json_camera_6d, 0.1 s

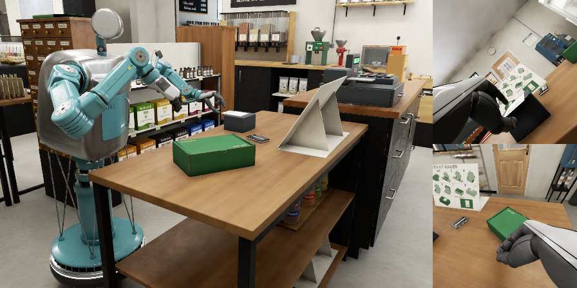R -144 -137 1232, 16 52 84, 74 50 -45, 0, tips 15 41 124, 21 51 126, 4 49 125. L 23 -177 1698, 61 77 -21, -55 59 59, 19, tips 15 -23 124, 16 -71 125, 6 -43 74. Base. Camera 425, 0 -95 -30
{"right": {"position": [-0.144, -0.137, 1.232], "rotation": [0.652, -0.692, 0.309, 0.742, 0.499, -0.448], "gripper": 0.000, "thumb": [0.015, 0.041, 0.124], "index": [0.021, 0.051, 0.126], "middle": [0.004, 0.049, 0.125]}, "left": {"position": [0.023, -0.177, 1.698], "rotation": [-0.575, 0.242, -0.781, -0.550, 0.593, 0.588], "gripper": 0.019, "thumb": [0.015, -0.023, 0.124], "index": [0.016, -0.071, 0.125], "middle": [0.006, -0.043, 0.074]}, "base": [0.000, 0.000, 0.000]}

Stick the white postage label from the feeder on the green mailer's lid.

{"right": {"position": [-0.145, -0.127, 1.208], "rotation": [0.563, -0.701, 0.438, 0.814, 0.375, -0.444], "gripper": 0.000, "thumb": [0.015, 0.044, 0.124], "index": [0.020, 0.047, 0.125], "middle": [0.004, 0.049, 0.125]}, "left": {"position": [0.036, -0.167, 1.691], "rotation": [-0.573, 0.242, -0.783, -0.553, 0.591, 0.587], "gripper": 0.019, "thumb": [0.015, -0.023, 0.125], "index": [0.015, -0.071, 0.125], "middle": [0.007, -0.043, 0.075]}, "base": [0.000, 0.000, 0.000]}
